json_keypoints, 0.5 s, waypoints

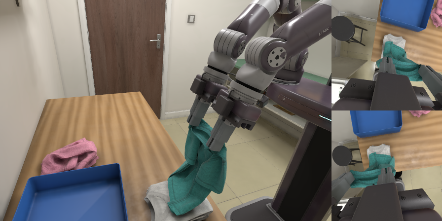R 602 -26 1046, 34 1 -94, -2 -100 -2, 5. L 609 89 1046, 35 -3 -94, -2 -100 2, 4. Base. Camera 876 396 1326, -36 -82 -45, -93 38 5
{"right": {"points": [560.5, -26.9, 1159.0, 602.1, -13.4, 1046.5, 601.6, -38.0, 1046.1]}, "left": {"points": [567.2, 92.6, 1158.3, 608.8, 77.5, 1046.1, 609.3, 101.1, 1045.6]}, "base": [0.0, 0.0, 0.000]}

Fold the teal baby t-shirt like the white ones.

{"right": {"points": [561.1, -26.6, 1215.9, 602.3, -12.7, 1103.3, 602.0, -38.8, 1102.9]}, "left": {"points": [567.2, 93.2, 1216.1, 608.9, 77.7, 1103.9, 609.5, 102.7, 1103.5]}, "base": [0.0, -0.1, 0.000]}
